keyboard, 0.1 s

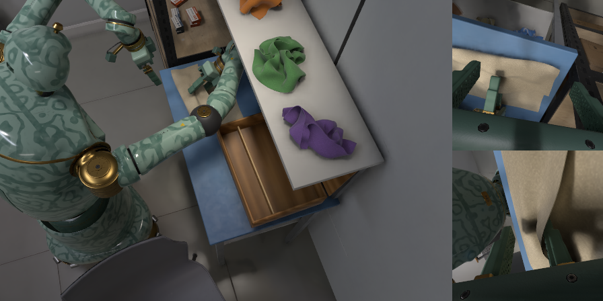R -106 1108 702, -72 63 -30, 58 78 24, 34. L -237 1005 725, 26 97 -2, -30 10 95, 110. Base. Camera 1144, 0 92 40, 100 0 0

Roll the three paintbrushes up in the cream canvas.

R> d4 r3 w1 i1 l1
